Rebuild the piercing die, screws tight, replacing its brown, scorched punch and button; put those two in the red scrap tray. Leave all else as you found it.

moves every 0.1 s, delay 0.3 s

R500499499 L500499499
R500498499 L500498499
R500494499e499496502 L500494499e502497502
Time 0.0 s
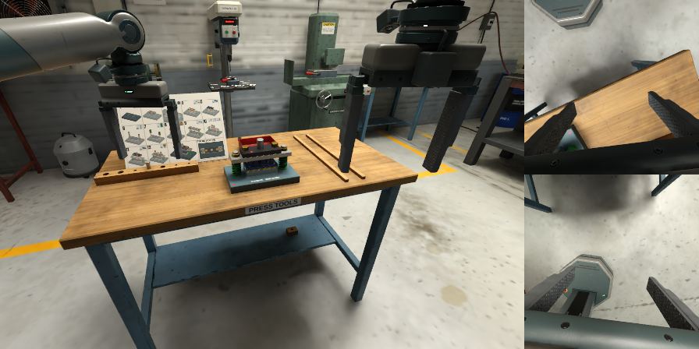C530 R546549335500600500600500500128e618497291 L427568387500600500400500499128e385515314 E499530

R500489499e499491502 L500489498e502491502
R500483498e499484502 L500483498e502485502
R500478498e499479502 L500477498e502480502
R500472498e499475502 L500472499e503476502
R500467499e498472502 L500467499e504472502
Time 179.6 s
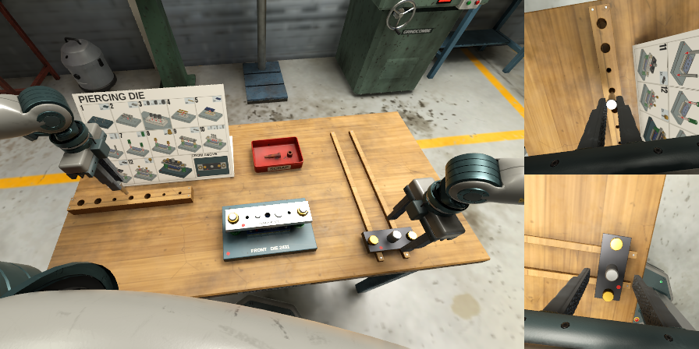C557 R587657305500600500511500401076e654552268 L394648339500600500489500599018e336555282 E512556

L514453498
L526463497
L544478496
L557489495
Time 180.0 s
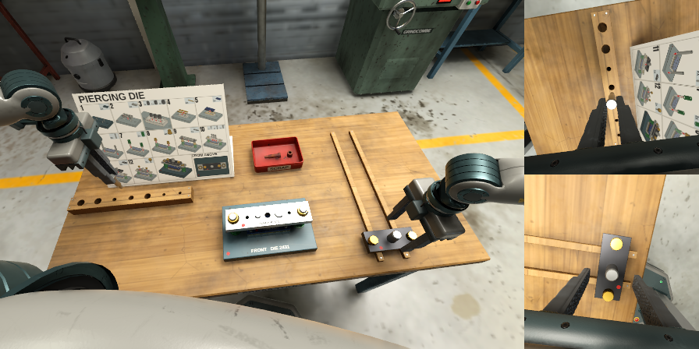C557 R587657305500600500511500401076e654552268 L395637339501600500489500599018e336554279 E512556

L566496493e526485558
L570499492
L570498490
L571498488
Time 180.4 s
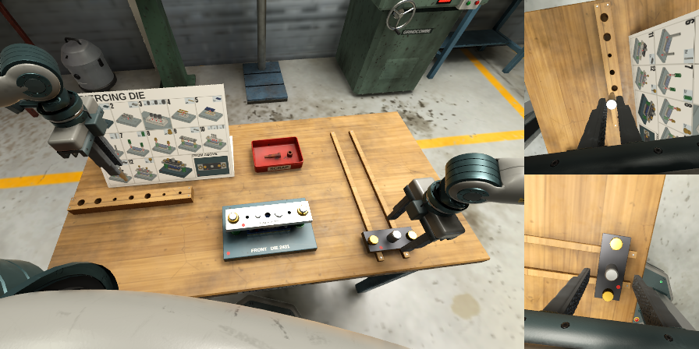C556 R587657306500600500511500401076e654552268 L406628338500600500489500599018e339551287 E512556

L570499485
L570499483e555488565
R500499499 L570499482e561489563
L569499480e567490560
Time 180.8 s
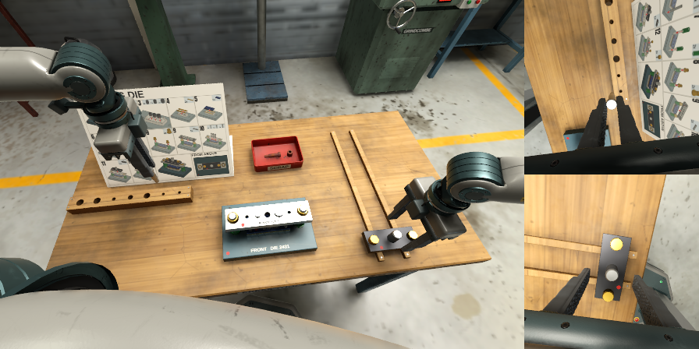C557 R587656305500600500511500401076e653552267 L428627335499600500489500599018e349545308 E512556

L569499479e571493556
L569499478e576495552
L568499478e581497546
L568499478e582498541
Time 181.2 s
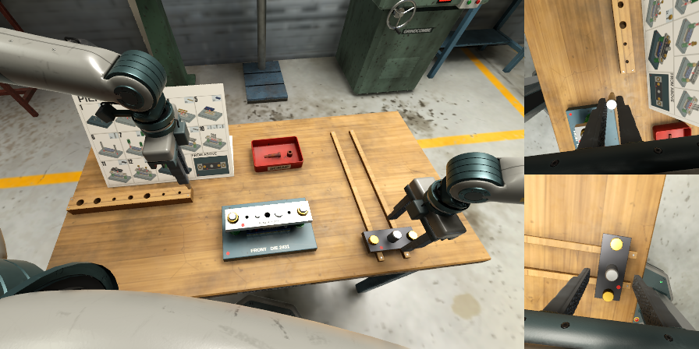C557 R587657305500600500511500401076e653552267 L451627330500600500489500599018e368542329 E512556

L568499478e585499534
L567499478
L562502480
L553506482
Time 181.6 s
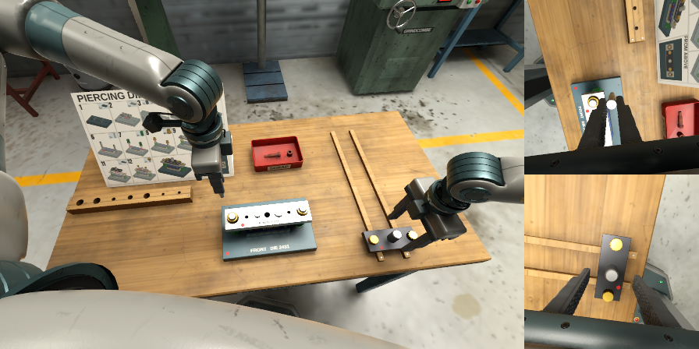C557 R587656305500600500511500401076e653552267 L473627323499600500489500599018e394540345 E512556

L537513488
L521520492
L508517496
L502510498
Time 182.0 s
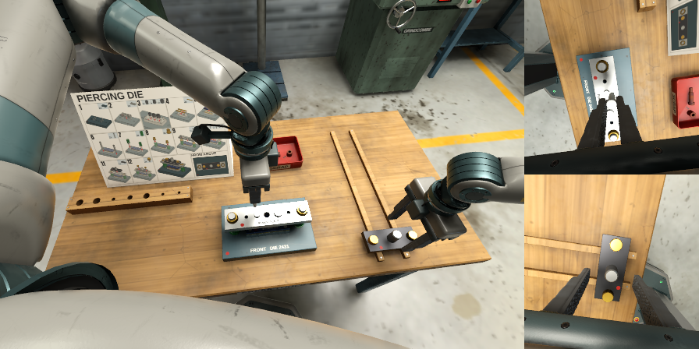C557 R587656305500600500511500401076e653552267 L494627317499600500489500599018e420540353 E512556

hold
hold
hold
hold
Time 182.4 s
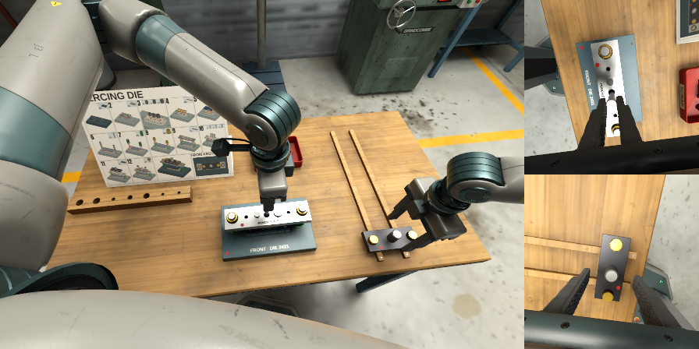C557 R587656305500600500511500401076e653552267 L499633315500600500489500599018e427545354 E512556

hold
hold
L497499500
L496499500
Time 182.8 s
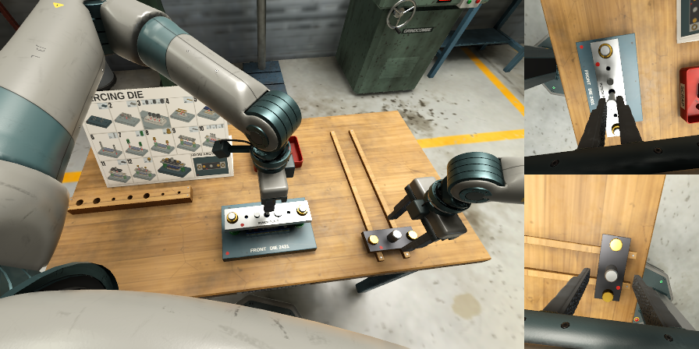C557 R587656305500600500511500401076e653552267 L500633315500600500489500599018e427545355 E512556

hold
hold
hold
L499505499
L499510498
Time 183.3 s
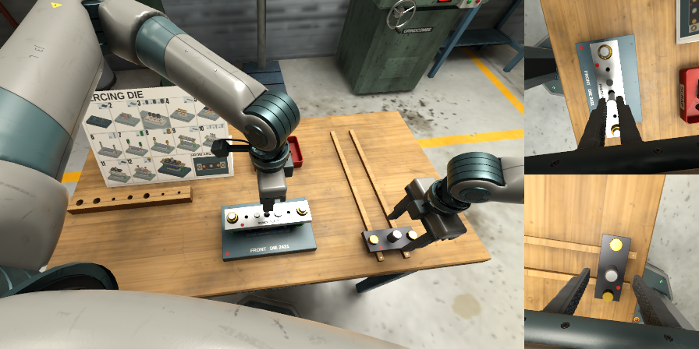C557 R587656305500600500511500401076e653552267 L499633315500600500489500599018e427545354 E512556

L499515498
L499517498
L499518499
L499518499
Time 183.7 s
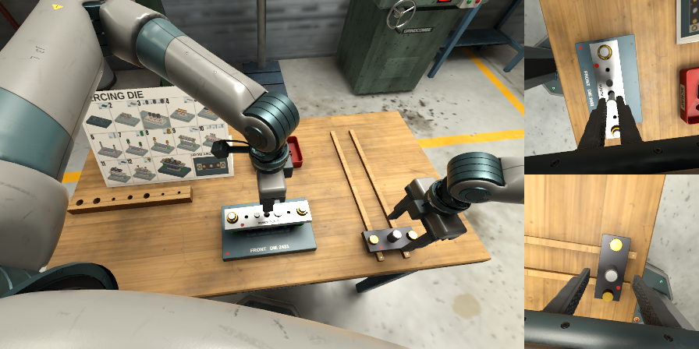C557 R587656305500600500511500401076e653552267 L499634315500600500489500599018e427546355 E512556

L499518499501500500500
L498519499
L498518499
L498516499
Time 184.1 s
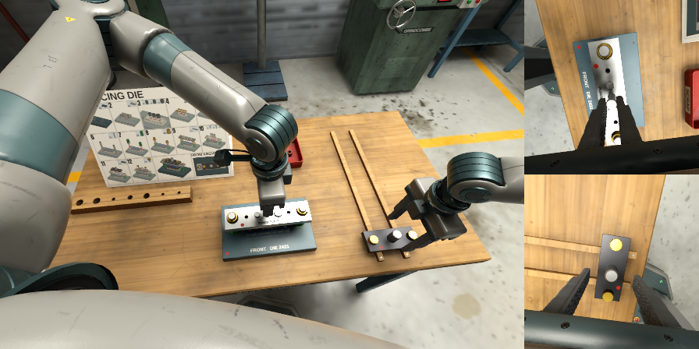C557 R587656305500600500511500401076e653552267 L499640315500600500489500599018e427551355 E512556

hold
L498506499
hold
hold
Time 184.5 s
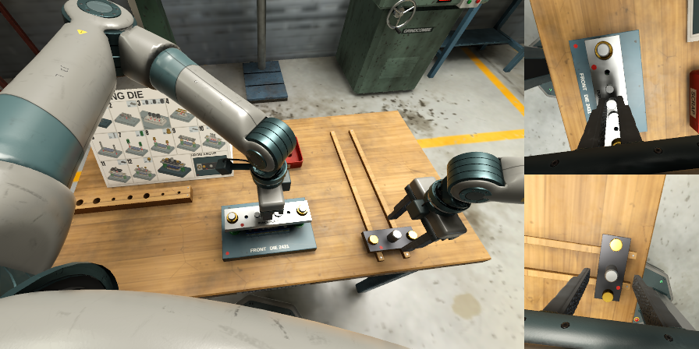C557 R587656305500600500511500401076e653552267 L499646315500600500489500599018e428556355 E512556

hold
R499507500500501500500 L498501499500500500516
R499516500
R499528500e498524503
R499535499500501500500
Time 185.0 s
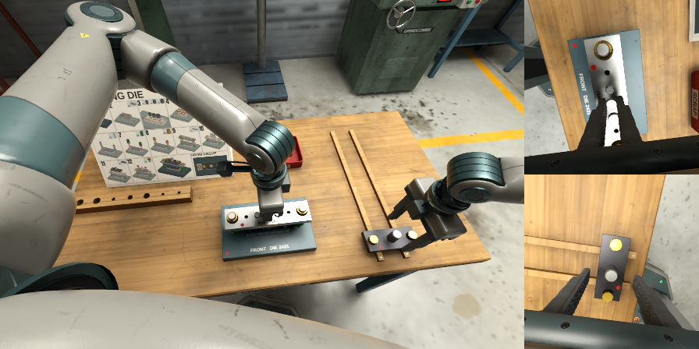C557 R587656305500600500511500401076e653552267 L499647315500600500489500599018e428557355 E512556

R499533499
R499525499 L500498499
R499514499 L499488499
L498476500e498480501
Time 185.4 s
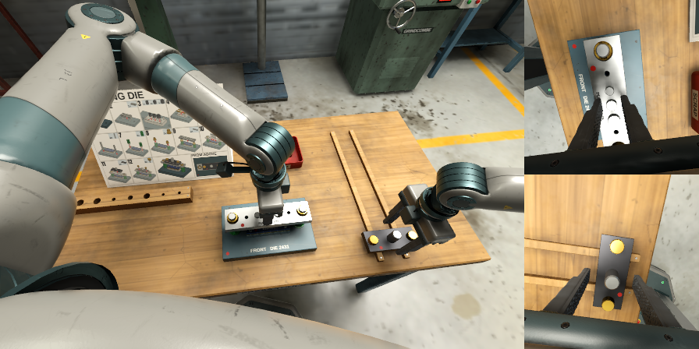C557 R587666305500600500510500401076e652558268 L499648315500600500489500599034e428557355 E512556

L493465501e491471499
R498499498501500500460 L486460504e482465497
R498499499501500500460 L472467510
R498499499500500500460 L458477516
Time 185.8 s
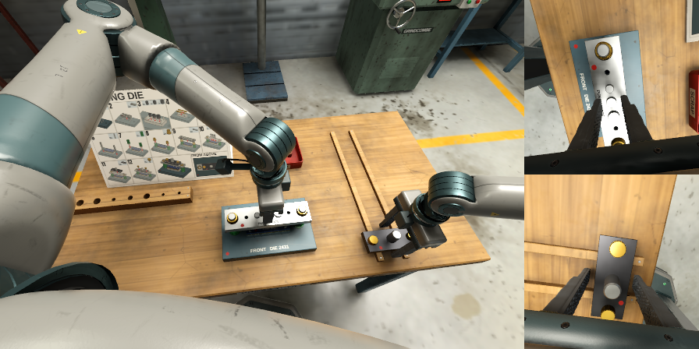C557 R587671305500600500510500400076e652562269 L499644315500600500489500599034e428555355 E512556

R498499500500500500490 L445487521
R498499500500500500490 L437491524
R499499499500500500490 L434492525
R499497499 L433492526
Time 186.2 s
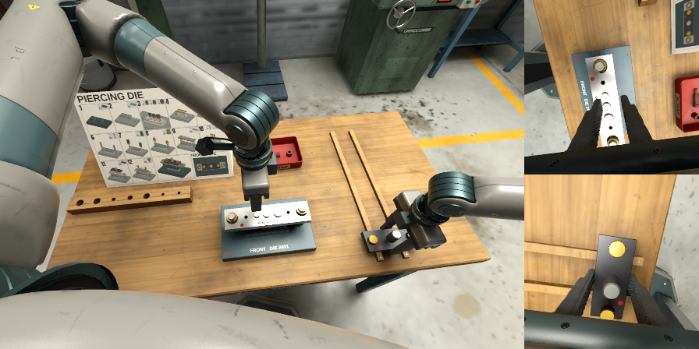C557 R586671305500600500510500400058e651563269 L490634319500600501489500599034e418545353 E512556

R499490499 L433492525e425494459
R499480499 L433493525e429495455
R499470500 L433493525
R499464500 L433493525
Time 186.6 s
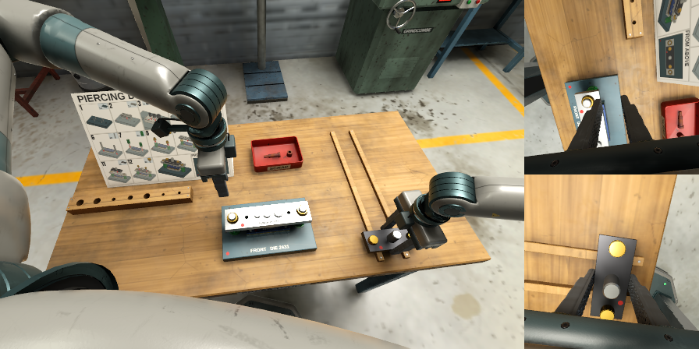C557 R587671305500600500510500400058e652563269 L469631328501600500489500599034e391543344 E512556

R499467500 L433492525
R498478499 L433493525
L433493526
L435493525
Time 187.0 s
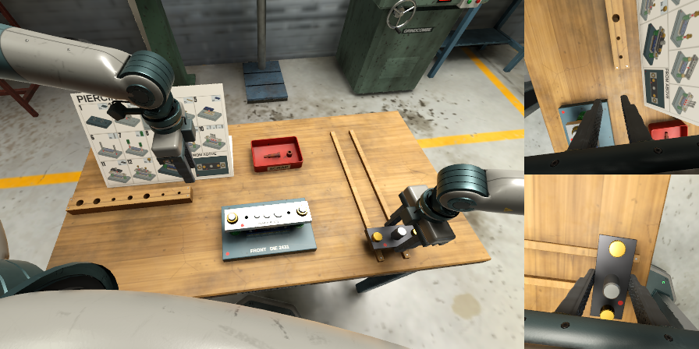C557 R587664305500600500510500400058e653559267 L448629336501600500489500599034e367542328 E512556

L443494521e474502463
L455495517e482502473
L472496510
hold
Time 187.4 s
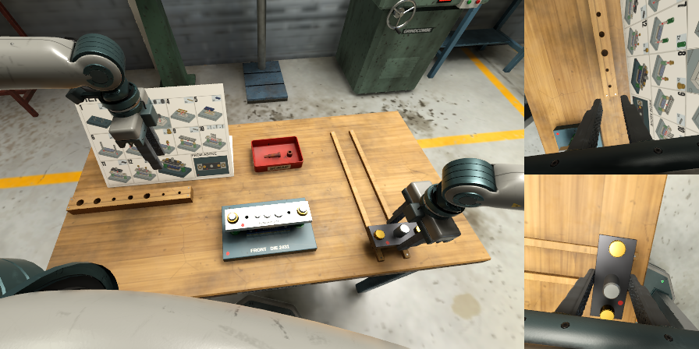C557 R587661305500600500510500400058e654557266 L427627345501600500489500599034e352545311 E512556

hold
hold
hold
hold
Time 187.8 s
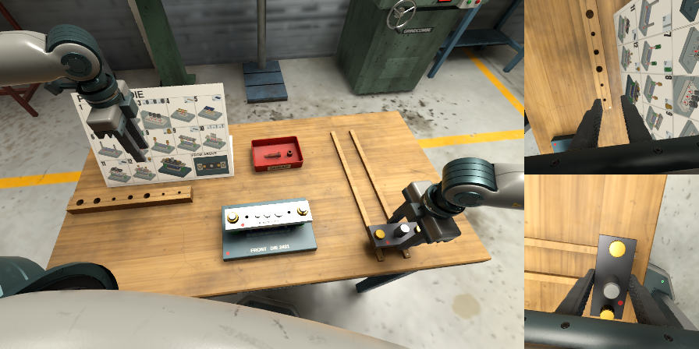C557 R587660305500600500510500400058e654557266 L418626349501600500489500599034e346545303 E512556

hold
hold
R499495499 L500499498
L501499498
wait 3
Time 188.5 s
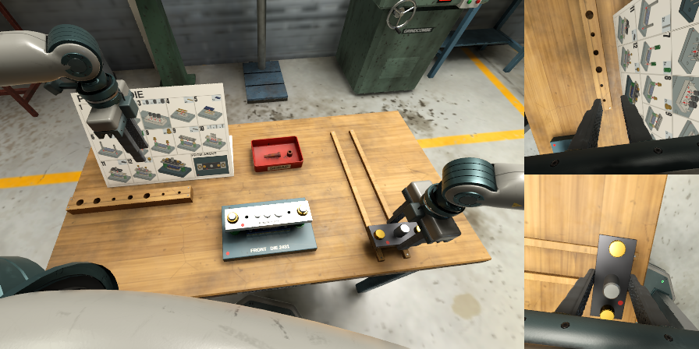C557 R587660305500600500510500400058e654557266 L418626349500600500489500599034e346545303 E512556

R490490499
R479483500e491494520 Le500500502
R463473503e483489534
R452466505e477485544
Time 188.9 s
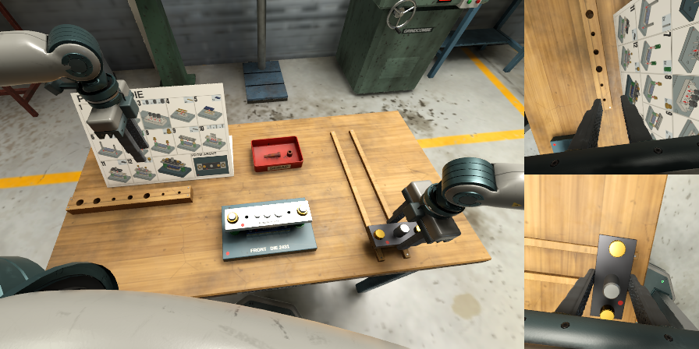C557 R587660305500600500510500400058e654557266 L418626349500600500489500599034e346545304 E512556

R444462505e470485552
R442460505500499500500e465482553
R440460505e460481554
R440462505e457480553 L500499498
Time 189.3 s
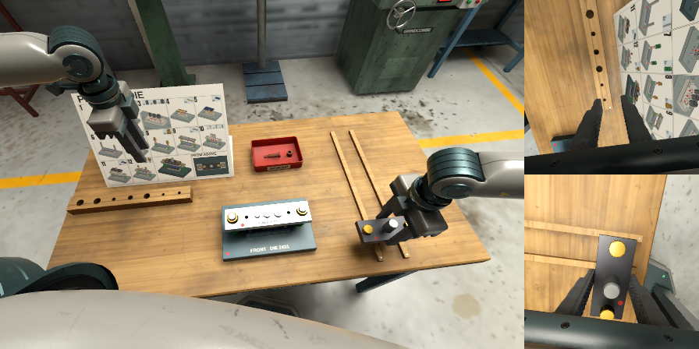C557 R575654307500600500510500400058e649555275 L418626349500600500489500599034e346546304 E512556

R438467505e451483553
R436472505e445484553
R434479506
R433484506
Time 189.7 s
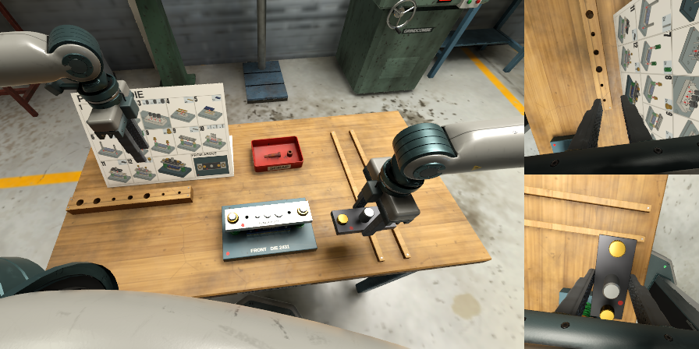C557 R556642309500600500510500401058e638549292 L418626349500600500489500599034e347545303 E512556

R432490505
R432492506e432502540 Le501500501
R432493506501499501500e431502535 Le502500502
R433494506e432502530 Le502501502
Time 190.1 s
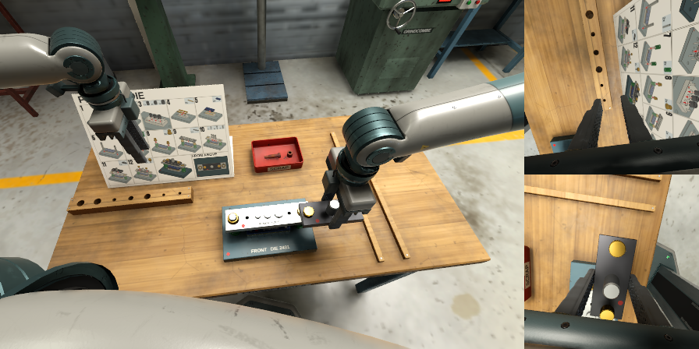C557 R535637311500600500510500401058e619547310 L418627349500600500489500599034e347546303 E512556

R438497504e438504524 Le502501502
R447502504e446507518 Le501502502
R463510502e461512512 Le501503502
R479515501e476516508
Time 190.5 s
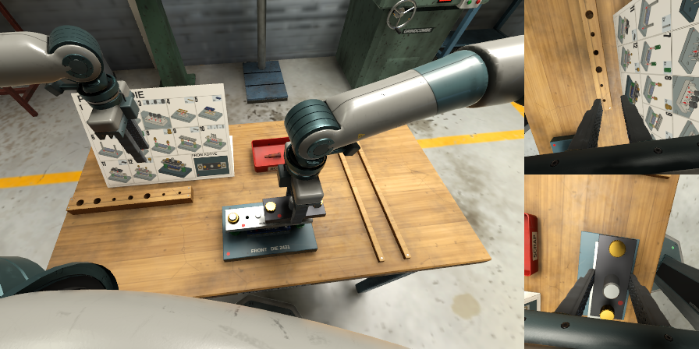C557 R513636314500600500511500401058e597547322 L418626349500600500489500599034e347545303 E512556

R492513500e489511504 Le502497502
Re497507501
hold
R501496498500500500500
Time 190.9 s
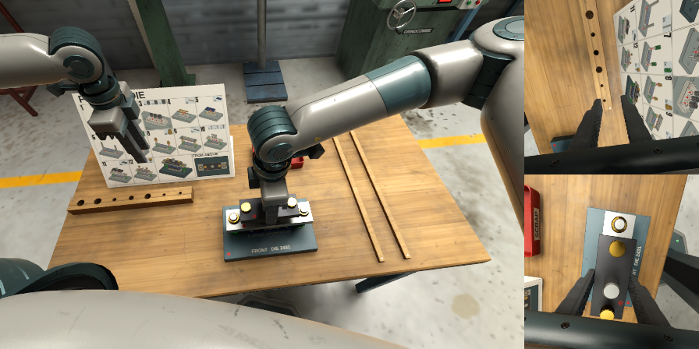C557 R501640315500600500511500401058e582551327 L419627348500600500489500599034e348546303 E512556

hold
hold
R501495499
hold
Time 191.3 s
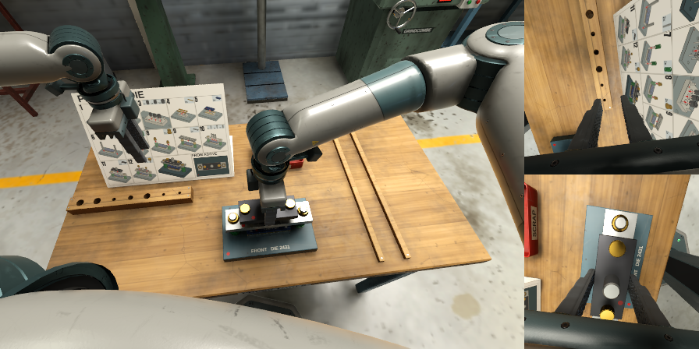C557 R500642315500600500511500401058e581553327 L419626348500600500489500599034e347544303 E512556

R503494499
hold
R502495499
hold
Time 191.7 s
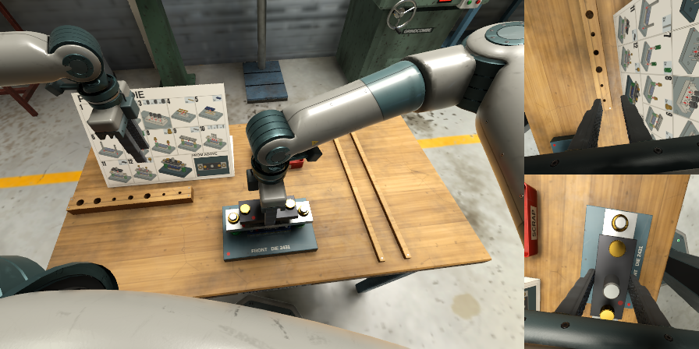C557 R500642315500600500511500401058e581553327 L419626348500600500489500599034e348544303 E512556

hold
R502499498
R502503497
R502507497
R502508498
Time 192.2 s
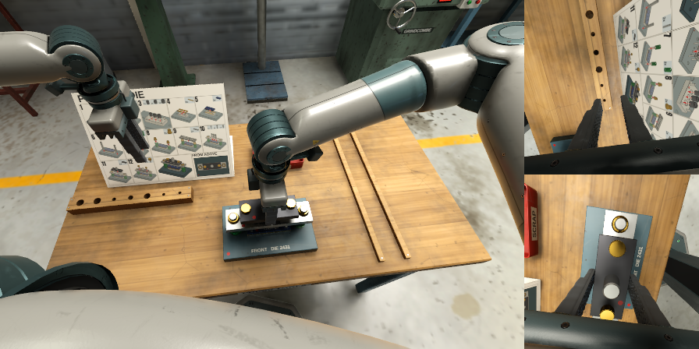C557 R501642315500600500511500401058e582553327 L419626348500600500489500599034e348544303 E512556

R501508498
R501507499
hold
R501500499
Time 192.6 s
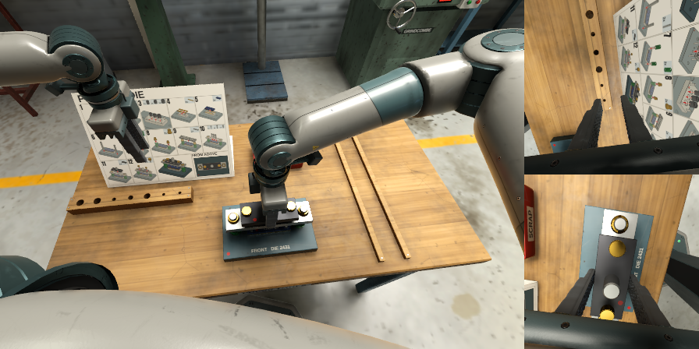C557 R501645315500600500511500401058e582555327 L419626348500600500489500599034e347544303 E512556

hold
R501497498
Re498498501 Le501499502
hold
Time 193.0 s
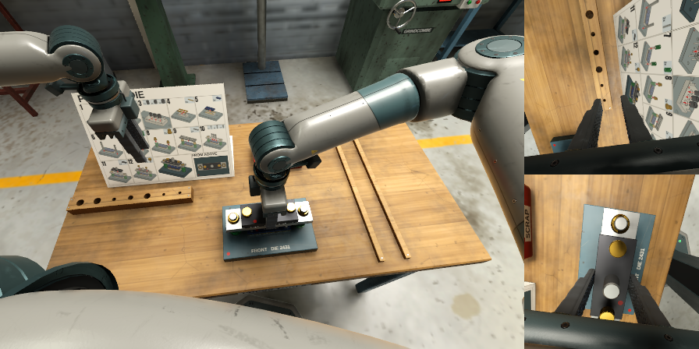C557 R501648315500600500511500401058e582557327 L419626349500600500489500599034e348544303 E512556

hold
hold
R501500498500499500518
hold
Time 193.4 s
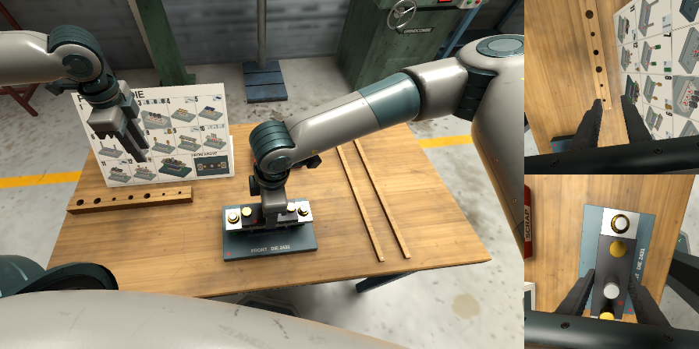C557 R501647315500600500511500401058e582557327 L419626349500600500489500599034e348544303 E512556

hold
R501501499
R501495499500496500500
R501486499500488500500
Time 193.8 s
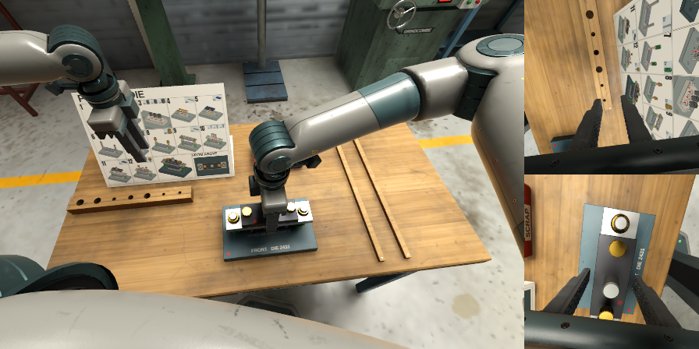C557 R501647315500600500512500401076e582557327 L419626349500600500489500599034e348544304 E512556

R501472499500481500500e499474500 Le500500501
R501459499500476500500
R496457498500475500500
R489465497500474500500
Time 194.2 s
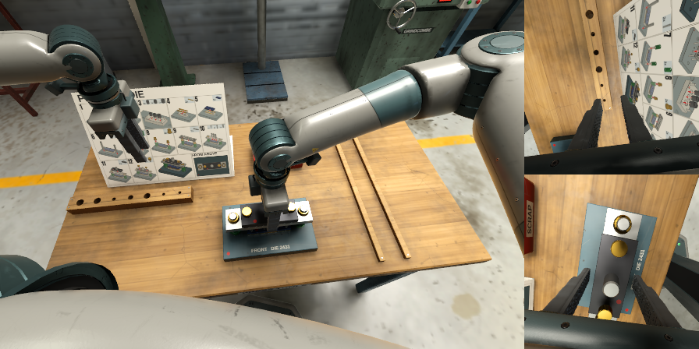C557 R501645315500600500519500402076e582556327 L419626349500600500489500599034e348544304 E512556

R477477496500474500500
R465489495500474500500
R462497494500474500460
R470505495500474500500
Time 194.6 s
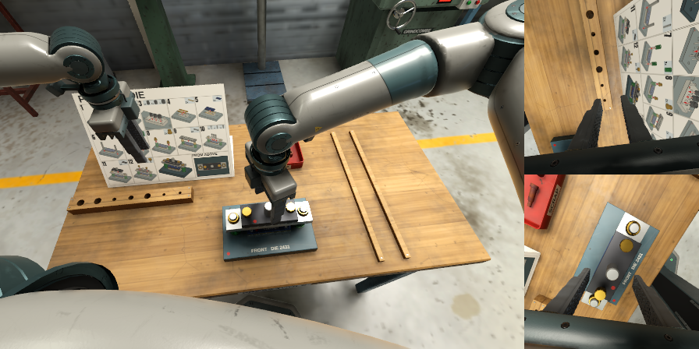C557 R499634315500600500545500411076e581546328 L419627349500600500489500599034e347545304 E512556

R482507496500468500500
R493505497500458500500
R499502498500447500500e497498501
R501500499500441500500 Le501503501
